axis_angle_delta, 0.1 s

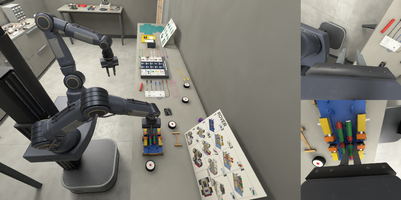R 552 -74 72, 0 10 -100, -100 1 0, 13. L 290 274 273, 0 0 -100, 95 32 0, 30. Base. Camera 488 -560 853, 7 70 -71, 100 -6 4

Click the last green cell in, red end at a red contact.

right position: 0.0 0.0 -0.7; rotation: 0.80 -0.53 -0.29 0.5; gripper: 0.0
